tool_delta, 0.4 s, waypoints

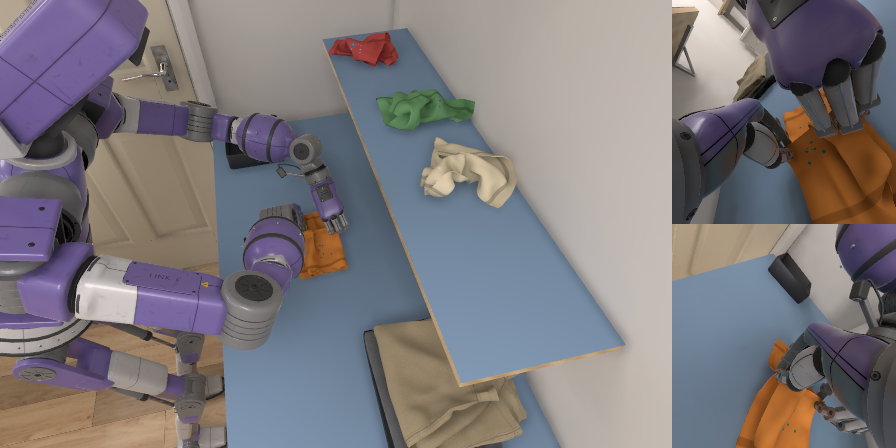R -135 890 718, 20 98 7, -17 -3 98, 0, tips 16 44 122, 19 57 125, 3 57 126, -13 60 122. L -34 891 745, 21 98 4, -33 3 94, 0, tips 16 -41 123, 22 -56 124, 4 -56 126, -13 -60 122. Base. Camera 1700, -2 76 65, 100 3 0

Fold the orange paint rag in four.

R499500493t504515493i500484493m500498500r500500500 L499500493500500501500t502490497i499511495m500501499r500500500 B500500500
